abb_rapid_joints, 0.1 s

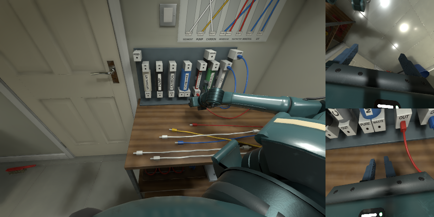R joints 107 100 -119 122 -141 51 64, 440 -492 83, 69 -27 -67, -37 -93 -1, 24. L joints 149 89 -123 125 -73 110 -142, 301 379 210, 0 -1 -100, 1 100 -1, 110. Torso joints 318. Base. Head -34 38. Camera 101 -48 459, 65 -44 -61, -56 -83 0
T_ROB_R: MoveAbsJ [107.0,100.0,-119.4,122.1,-141.3,51.2,64.0], vmax, fine, tool0;
T_ROB_R: g_MoveTo 23.6;
T_ROB_L: MoveAbsJ [148.6,89.0,-122.5,124.9,-73.4,110.4,-141.7], vmax, fine, tool0;
T_ROB_L: g_MoveTo 110.0;
Set_torso [318.4];
Set_base [0.0,0.0,0.0];
Set_head [-33.9,37.9];

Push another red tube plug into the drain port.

T_ROB_R: MoveAbsJ [105.1,107.2,-118.5,130.4,-145.7,55.3,67.0], vmax, fine, tool0;
T_ROB_R: g_MoveTo 32.6;
